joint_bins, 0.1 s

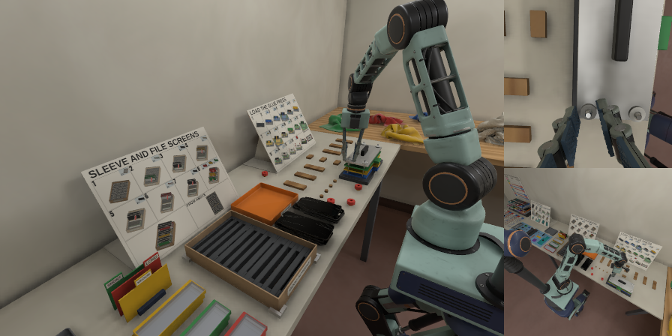R joints 20 24 -31 105 15 55 15, 362 -328 922, 1 0 -100, -95 -31 -1, 25. Torso joints 280. Base. Camera 81 680 1360, 55 -71 -44, -80 -59 -5

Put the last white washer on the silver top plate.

128 128 128 128 128 128 128 62 128 128 128 128
